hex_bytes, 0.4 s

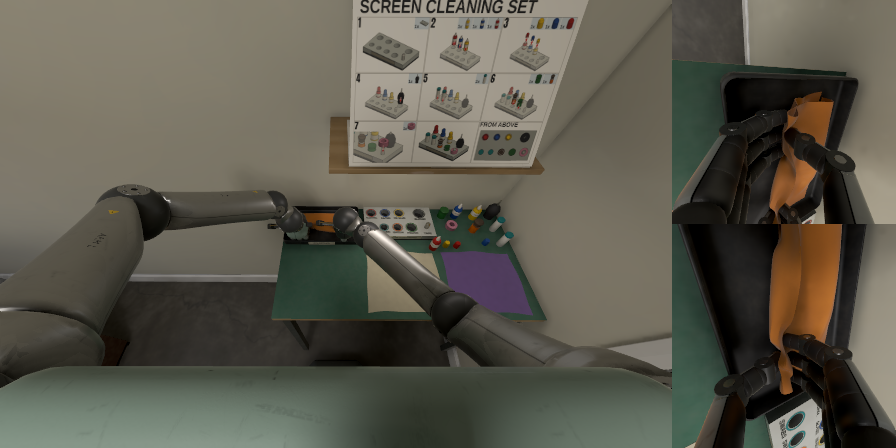R 29 758 516, 0 88 47, 1 -47 88, 0, tips 0 -7 143, 23 7 145, 0 10 146, -23 8 145. L -133 756 517, 1 88 47, 1 -47 88, 0, tips 0 9 144, 23 -3 145, 0 -8 147, -23 -3 146. Base. Head 0 54. Camera 789, 0 81 58, 100 0 0

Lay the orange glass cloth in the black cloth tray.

8077F77FB800800800FEC8008008008008008008008008008008008007FA7F6806800800800FFF80080080080080180D800800800800800800800800800800800
